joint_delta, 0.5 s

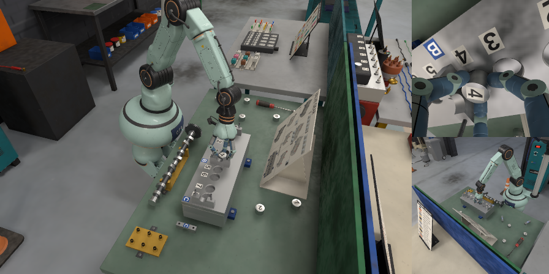R joints 25 18 117 -17 33 -41, 364 -238 135, -1 -24 -97, 86 49 -13, 29, tips 0 -23 146, 15 9 146, -23 14 146. Torso joints 266. Base. Camera 584 -1019 945, -26 70 -66, 94 33 -2

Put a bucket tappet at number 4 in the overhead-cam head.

R499503501498496504510t500495500i505503500m496502500 B500500500
